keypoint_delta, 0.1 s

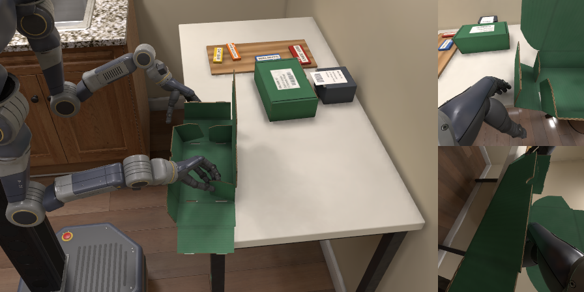R -21 933 771, 74 64 -22, 31 -4 95, 0, tips 10 40 124, 22 52 126, 4 53 124, -13 54 122, -28 50 109. L -113 935 1065, 5 85 -52, -92 -16 -35, 95, tips 15 8 124, 21 -102 125, 4 -102 125, -12 -102 121, -27 -100 105. Base. Camera 973, 0 71 71, 100 0 0

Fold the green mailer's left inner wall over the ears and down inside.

R500500500t508530486i497480490m501492496r501498499l500500500 L500500500504502502496500499t500499500i500500500m500501500r500501500l500499500 B500500500
